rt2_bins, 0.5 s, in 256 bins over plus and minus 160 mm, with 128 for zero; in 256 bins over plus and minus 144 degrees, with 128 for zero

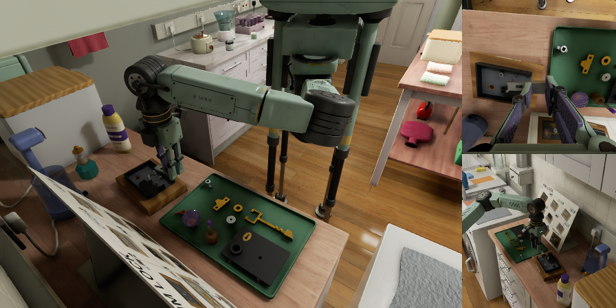R 632 -281 104, 0 0 -100, 20 98 0, 23. Base. Camera 1054 85 549, -72 -33 -61, -38 93 -6

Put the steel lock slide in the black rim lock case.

0 129 115 119 128 128 120 222 128 128 128
